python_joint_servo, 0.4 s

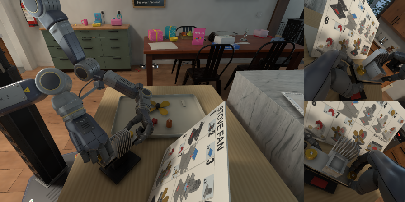R joints 16 39 -64 85 2 -86 64, 539 -58 112, 0 0 -100, 97 -26 0, 17, tips 14 31 124, 24 62 125, 6 63 125, -10 41 66, -21 39 59. L joints 12 30 -4 35 92 -72 -29, 561 60 84, -19 -97 -17, -98 20 0, 28, tips 16 -19 124, 16 -79 125, 7 -45 63, -10 -43 56, -22 -42 51. Torso joints 662. Base. Camera 801 -249 497, -37 74 -56, 90 45 -1
right.servo_j([0.275, 0.675, -1.123, 1.491, 0.033, -1.492, 1.109])
right.gripper.move(0.017)
right.move_thumb(0.014, 0.031, 0.124)
right.move_index(0.024, 0.062, 0.125)
right.move_middle(0.006, 0.063, 0.125)
right.move_ring(-0.010, 0.041, 0.066)
right.move_little(-0.021, 0.039, 0.059)
left.servo_j([0.206, 0.527, -0.065, 0.613, 1.600, -1.252, -0.514])
left.gripper.move(0.028)
left.move_thumb(0.016, -0.019, 0.124)
left.move_index(0.016, -0.079, 0.125)
left.move_middle(0.007, -0.045, 0.063)
left.move_ring(-0.010, -0.043, 0.056)
left.move_little(-0.022, -0.042, 0.051)
torso.move(0.662)
base.move(0.000, 0.000, 0.000)

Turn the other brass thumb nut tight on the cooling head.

right.servo_j([-0.137, 0.823, -0.845, 1.093, -0.038, -1.910, 1.845])
right.gripper.move(0.001)
right.move_thumb(0.018, 0.060, 0.112)
right.move_index(0.021, 0.047, 0.120)
right.move_middle(0.005, 0.049, 0.118)
right.move_ring(-0.010, 0.041, 0.061)
right.move_little(-0.020, 0.039, 0.056)
left.servo_j([0.207, 0.526, -0.065, 0.615, 1.600, -1.251, -0.514])
left.gripper.move(0.013)
left.move_thumb(0.020, -0.053, 0.113)
left.move_index(0.019, -0.045, 0.115)
left.move_middle(0.007, -0.044, 0.063)
left.move_ring(-0.011, -0.043, 0.056)
left.move_little(-0.021, -0.042, 0.051)
